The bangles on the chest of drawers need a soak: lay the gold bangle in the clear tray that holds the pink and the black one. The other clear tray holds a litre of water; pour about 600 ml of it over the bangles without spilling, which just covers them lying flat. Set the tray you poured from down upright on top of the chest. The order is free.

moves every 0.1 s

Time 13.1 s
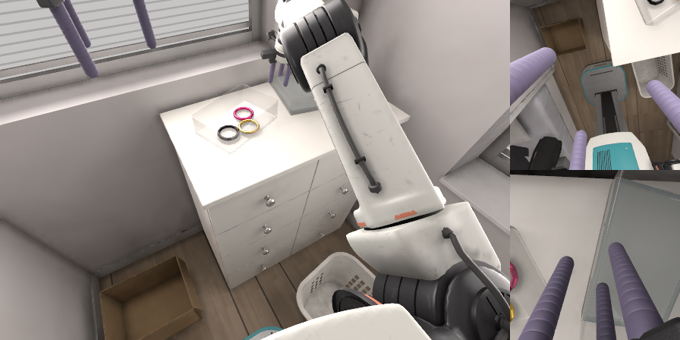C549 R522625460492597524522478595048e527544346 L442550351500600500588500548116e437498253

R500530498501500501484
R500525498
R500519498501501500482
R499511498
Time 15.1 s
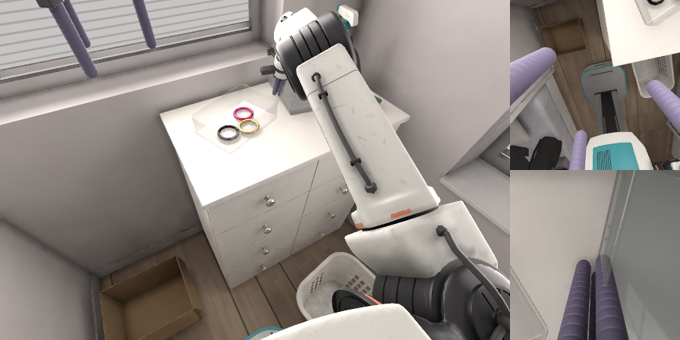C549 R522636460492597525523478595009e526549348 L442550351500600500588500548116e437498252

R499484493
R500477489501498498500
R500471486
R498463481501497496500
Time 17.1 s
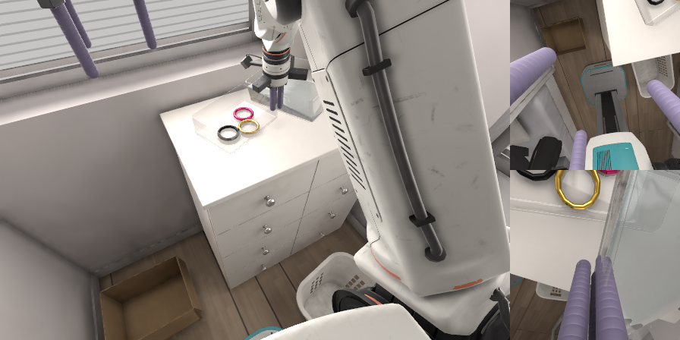C549 R516612404506598517469485594009e511504304 L442551352500600500588500548116e437498253

R499496491e497499495
R499496495e495501498
Re496502499
R500496499503500499500
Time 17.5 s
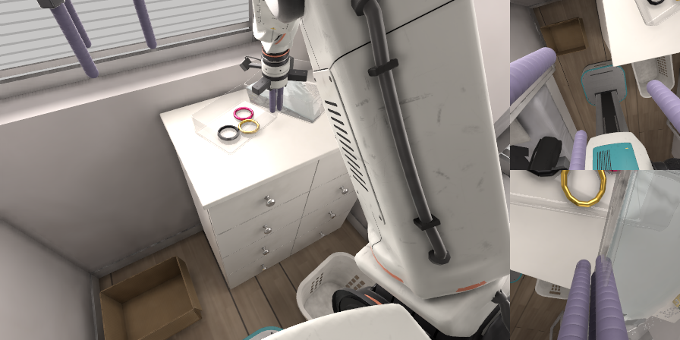C549 R516612402507598517468486594009e512503302 L442550352500600500588500548116e437498253

R500495499
R500494498504500498500
R499495498
hold
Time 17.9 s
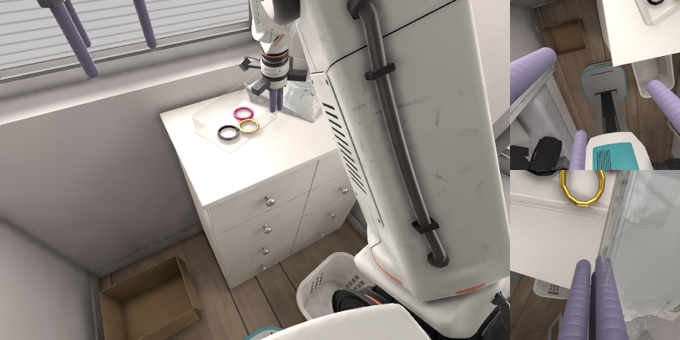C549 R516612401508598518467485593009e511504301 L442550351500600500588500548116e437498253

hold
hold
hold
hold
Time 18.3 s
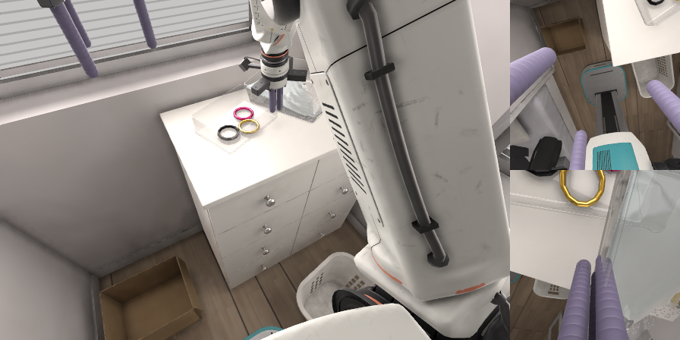C549 R516612402508598518467485593009e511504301 L442550352500600500588500548116e437498253

hold
hold
hold
hold
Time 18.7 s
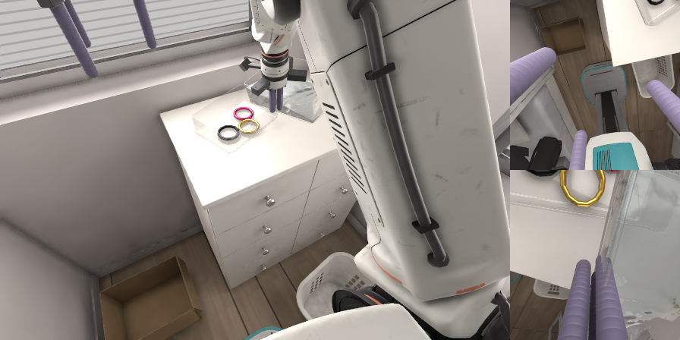C549 R516612402508598518467485593009e511504301 L442550352500600500588500548116e437498253

hold
hold
hold
hold
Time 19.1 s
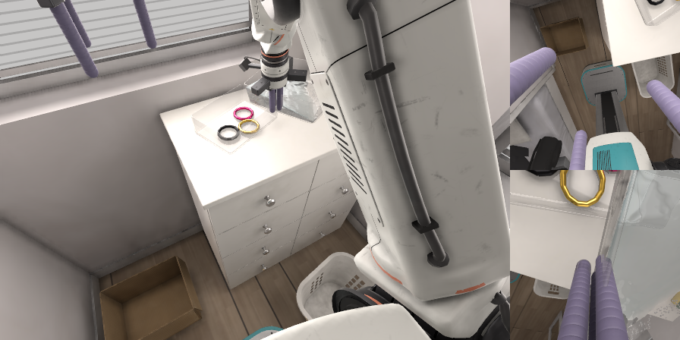C549 R516612402508598518467486593009e511504302 L442550352500600500588500548116e437498253

hold
hold
hold
hold
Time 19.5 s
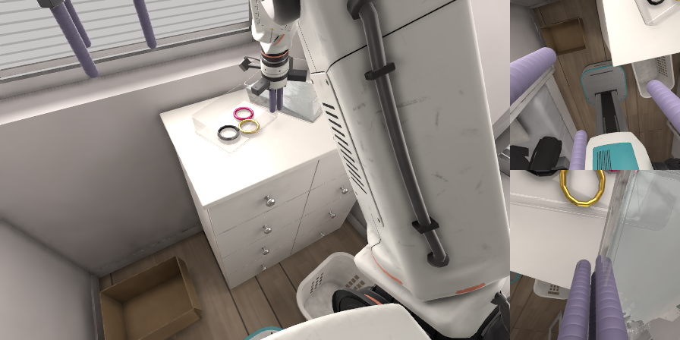C549 R516612402508598518467485593009e511504301 L442550351500600500588500548116e437498253

hold
hold
hold
hold
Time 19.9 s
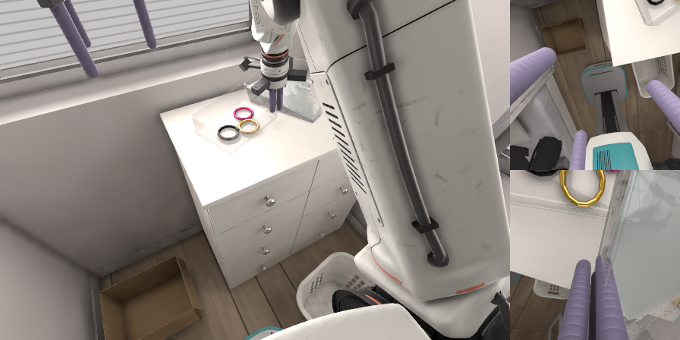C549 R516612402508598518467485593009e511504301 L442550352500600500588500548116e437498253

hold
hold
hold
hold
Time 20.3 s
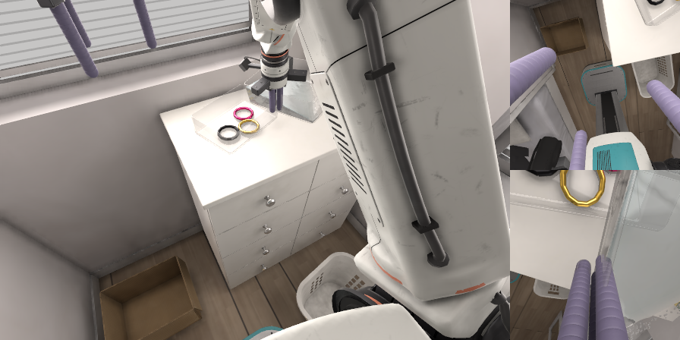C549 R516612402508598518467485593009e511504301 L442550352500600500588500548116e437498253

hold
hold
hold
hold
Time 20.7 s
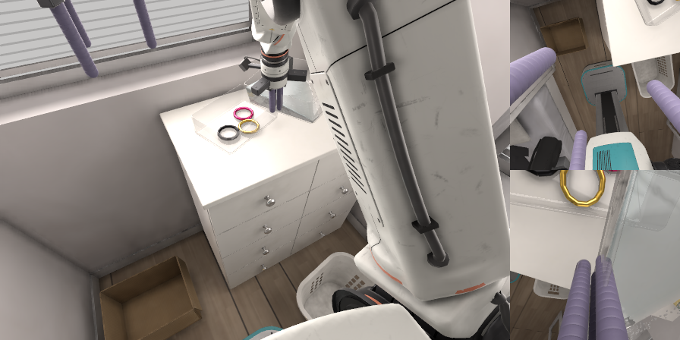C549 R516612402508598518467485593009e511504302 L442550352500600500588500548116e437498253

hold
hold
hold
Re510497506
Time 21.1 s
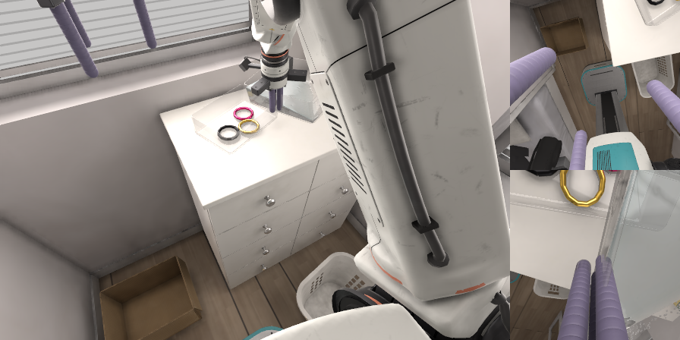C549 R516612402508598518467485593009e511504302 L442550352500600500588500548116e437498253

Re519493508
Re528490510
Re538488513
Re547485515
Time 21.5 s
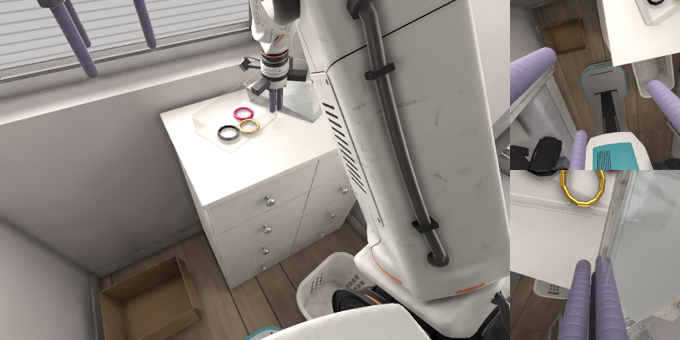C549 R516612402508598518467485593009e511504302 L442550351500600500588500548116e437498253

Re555483516
Re556483516
Re556483516
Re556483516
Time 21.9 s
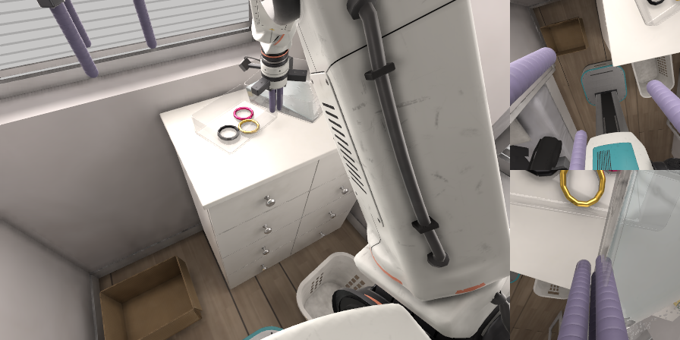C549 R516612402508598518467485593009e511504302 L442550352500600500588500548116e437498253

R500495499503500499500e555483516
R500495499504500498500e586479527
R499493501504499498500e565487521
R498491502505498497500e533496512
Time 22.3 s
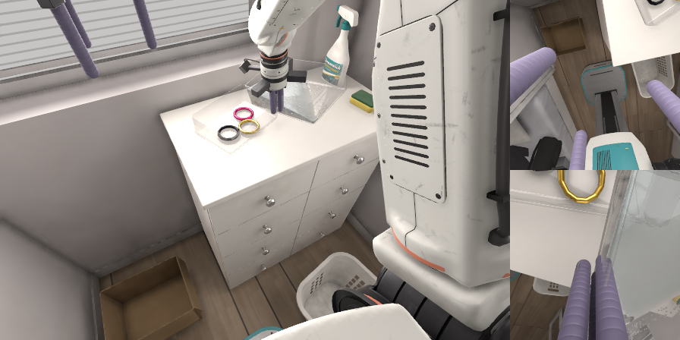C549 R516612401511598518467486594009e528499307 L442550351500600500588500548116e437498253

R498490500504499495500e500502503
R498492497503500494500e483504500
R499493498503500493500e479506499
R501493499503499493500e479506499
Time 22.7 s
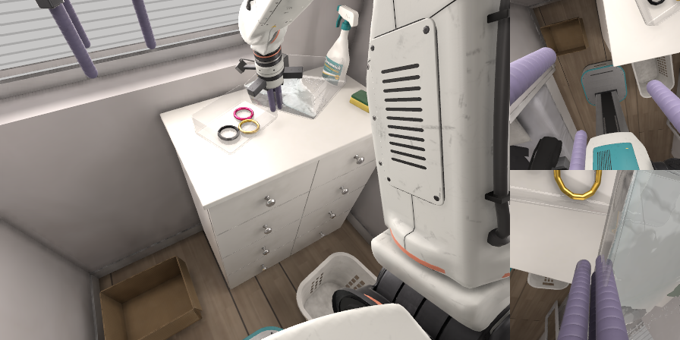C549 R516611402520596519466489593009e527499307 L442550351500600500587500548116e438498253

R502493499503499493500e482506499
R502493498504500494500e487505501
R501494498503500495500e488505501
R500494498503500496500e488505502
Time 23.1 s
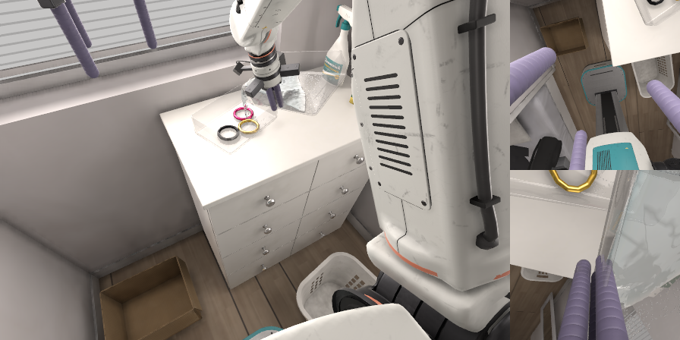C549 R517610402527594519465491593009e522500306 L442550352500600500588500548116e437498253

R499494498503500497500e489505501
R499494499504499497500e490505501
Re491504501
R500495498503500499500e492504502
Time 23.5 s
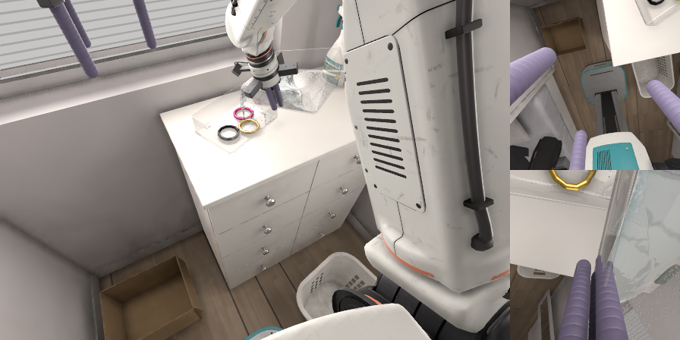C549 R517610402530593520464492593009e521501305 L442550351500600500588500548116e438498253

R500494498503500498500e491504502
R499494498503500498500e491505502
R499495498e492505502
R500495498503500498500e492505502
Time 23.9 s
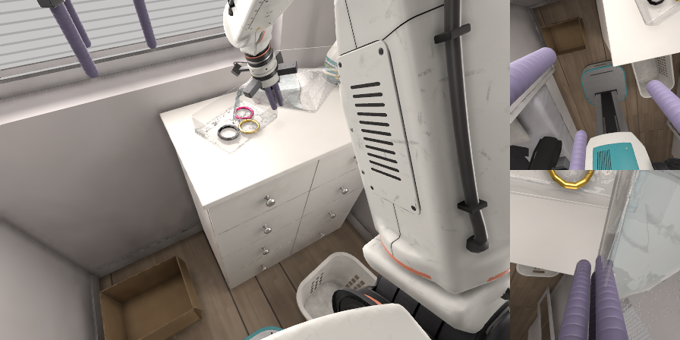C549 R517609402532593520464493593009e519501305 L442550352500600500588500548116e438498253

Re492504503
R499495498503500498500e492504503
Re491505503
R499495499503500498500e491505502
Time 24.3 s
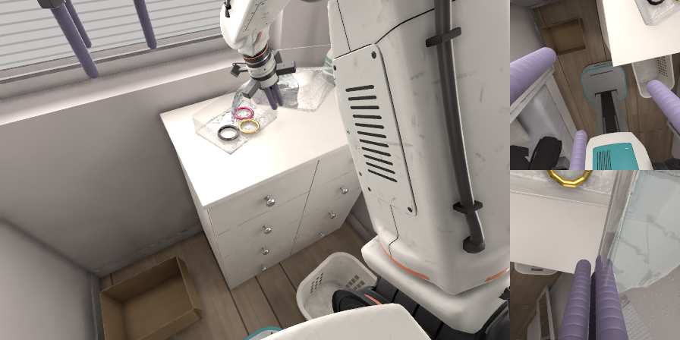C549 R517609402535592520464493593009e518502305 L442551352500600500588500548116e437498253

R500495498502500498500e490506502
R500495498502500498500e491505502
R500495498503499498500e492505502
R499495499503499498500e492505502
